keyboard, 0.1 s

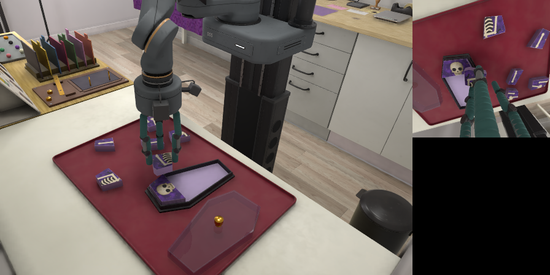R -91 506 611, 0 100 0, -95 -1 32, 56. Camera 585, 2 60 80, 100 -4 0

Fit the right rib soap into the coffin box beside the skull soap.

> d7 s1 e9 x9
